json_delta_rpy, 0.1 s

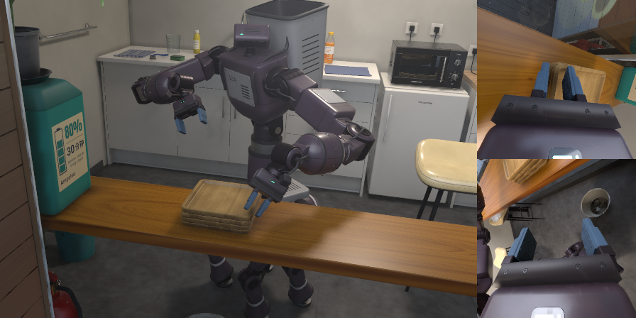R 503 189 1055, 12 71 -69, 62 -60 -51, 80. L 573 689 973, 69 14 -71, 62 -61 49, 26. Camera 1222 1596 1574, -51 -77 -38, -84 53 4

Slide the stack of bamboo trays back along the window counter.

{"left": {"position": {"x": -3.0, "y": -0.8, "z": 4.9}}}
